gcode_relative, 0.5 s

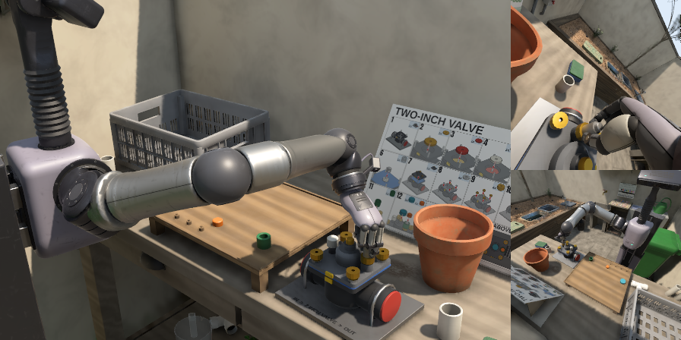R 489 -414 147, 0 0 -100, -16 -99 -1, 5, tips 12 27 104, 13 52 104, 6 36 55, -8 34 50. Base. Camera -179 -1133 768, 47 78 -42, 85 -53 -4

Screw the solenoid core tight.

G91 G1 X0.4 Y-0.5 Z-0.2 A-0.1 B0.3 C19.5 S6.3
M100 (thumb) -3.2 -13.1 3.7
M100 (index) -0.2 10.0 2.9
M100 (ring) 0.0 0.0 1.5
